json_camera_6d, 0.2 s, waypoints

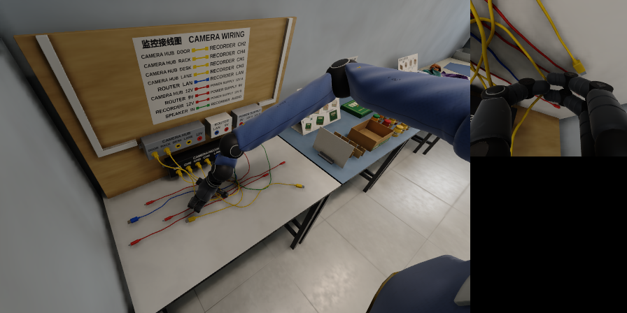R -170 195 911, -48 56 68, -28 64 -72, 0, tips 0 -9 158, 15 6 160, -15 2 159. Base. Camera 822, 6 -73 -68
{"arm": {"position": [-0.170, 0.195, 0.911], "rotation": [0.834, 0.531, 0.152, -0.276, 0.640, -0.717], "gripper": 0.000, "thumb": [0.000, -0.009, 0.158], "index": [0.015, 0.006, 0.160], "middle": [-0.015, 0.002, 0.159]}, "base": [0.000, 0.000, 0.000]}

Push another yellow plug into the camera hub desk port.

{"arm": {"position": [-0.148, 0.199, 0.940], "rotation": [0.862, 0.480, 0.160, -0.226, 0.647, -0.728], "gripper": 0.000, "thumb": [0.000, 0.009, 0.145], "index": [0.015, -0.011, 0.150], "middle": [-0.015, -0.010, 0.150]}, "base": [0.000, 0.000, 0.000]}
